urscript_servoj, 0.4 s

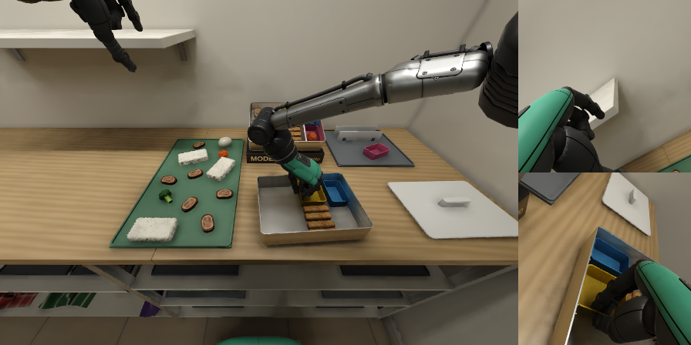R joints 126 13 -128 92 108 -96 163, 480 -118 35, 0 0 -100, -14 -99 0, 1, tips 14 38 125, 24 52 126, 6 56 125, -10 42 59, -22 41 54. L joints 116 68 -71 123 56 -74 57, 535 219 362, 58 -1 -82, -82 0 -58, 48, tips 15 -4 124, 15 -90 125, 6 -44 74, -10 -40 66, -22 -39 59. Torso joints 224. Base. Head 0 34. Camera 153 0 400, 74 -1 -67, -1 -100 0
servoj([2.1912, 0.2211, -2.2314, 1.6002, 1.8763, -1.6789, 2.8433]) # right
rq_move(252) # right
set_thumb([0.014, 0.038, 0.125]) # right
set_index([0.024, 0.052, 0.126]) # right
set_middle([0.006, 0.056, 0.125]) # right
set_ring([-0.010, 0.042, 0.059]) # right
set_little([-0.022, 0.041, 0.054]) # right
servoj([2.0324, 1.1855, -1.2404, 2.1478, 0.9773, -1.2943, 0.9941]) # left
rq_move(127) # left
set_thumb([0.015, -0.004, 0.124]) # left
set_index([0.015, -0.090, 0.125]) # left
set_middle([0.006, -0.044, 0.074]) # left
set_ring([-0.010, -0.040, 0.066]) # left
set_little([-0.022, -0.039, 0.059]) # left
set_torso([0.224])
set_base([0.000, 0.000, 0.0000])
set_head([-0.0061, 0.5908])

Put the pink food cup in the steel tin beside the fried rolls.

rq_move(216) # right
set_thumb([0.015, 0.032, 0.125]) # right
set_index([0.024, 0.063, 0.126]) # right
set_middle([0.006, 0.063, 0.125]) # right
set_ring([-0.010, 0.042, 0.061]) # right
set_little([-0.021, 0.039, 0.057]) # right
rq_move(126) # left
set_thumb([0.015, -0.003, 0.124]) # left
set_little([-0.021, -0.040, 0.059]) # left
set_base([0.000, 0.000, 0.0002])
set_head([-0.0048, 0.5896])
